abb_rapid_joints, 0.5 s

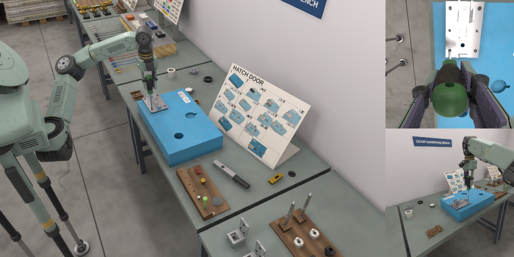R joints -68 116 72 83 65 109 -115, 697 175 259, 0 0 -100, 100 0 0, 30. Torso joints 608. Base. Camera 349 -979 1042, 33 67 -67, 89 -45 0
MoveAbsJ [-67.6,115.9,71.9,83.4,65.0,109.4,-114.5], vmax, fine, tool0;
g_MoveTo 29.9;
Set_torso [607.5];
Set_base [0.0,0.0,0.0];

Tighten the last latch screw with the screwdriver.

MoveAbsJ [-67.5,113.6,69.2,84.3,67.2,111.4,-92.9], vmax, fine, tool0;
g_MoveTo 1.1;
Set_base [0.1,0.0,0.0];
